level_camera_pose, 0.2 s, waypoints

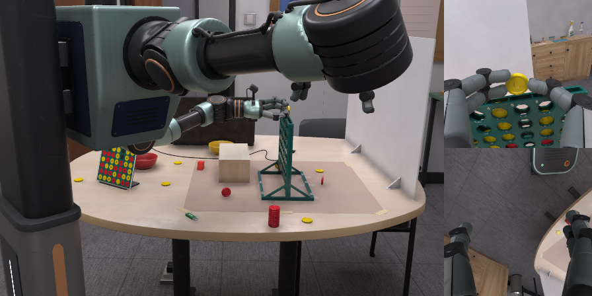R 195 139 798, 0 100 0, -65 0 76, 126, tips 0 -75 146, 12 74 147, -12 74 147. L 219 289 1446, 100 0 -5, -5 21 -98, 22, tips 0 21 130, 12 -17 130, -12 -21 131. Base. Camera 570, 0 28 96, 100 0 0
R549535449500600500435500576126t500500500i500500500m500500500 L555572612600500495495521402022t500500500i500500500m500500500 B500500500

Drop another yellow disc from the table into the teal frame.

L555574611600497492493521403008t500495497i500503499m500505498
